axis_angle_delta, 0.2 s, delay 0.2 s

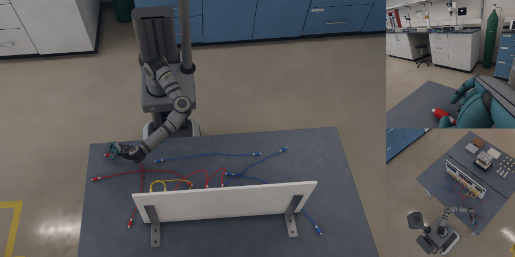R 424 -261 23, 11 -72 -68, -99 -15 0, 14, tips 14 20 90, 14 58 92, 5 36 63. Base. Camera 1306 157 1574, -54 0 -84, 6 100 -3

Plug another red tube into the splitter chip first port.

position: -0.2 -0.9 -1.7; rotation: 0.05 0.00 -1.00 9.5; gripper: 1.5; thumb: 0.0 0.0 0.0; index: 0.0 0.0 0.0; middle: 0.0 0.0 -0.1
base: 0.0 0.0 0.0
